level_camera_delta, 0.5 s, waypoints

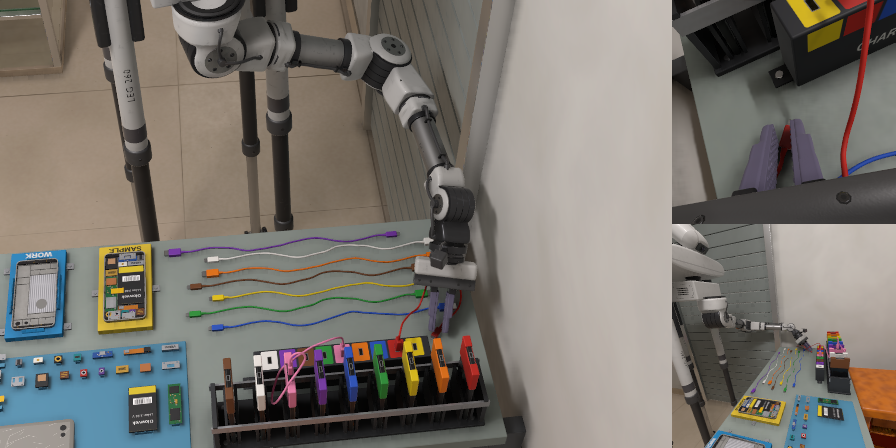R 230 1602 1093, -9 72 -69, -99 -1 11, 14. Base. Camera 1624, 2 77 64, 100 -3 0

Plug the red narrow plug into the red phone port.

R500502500490500501497 B500500501
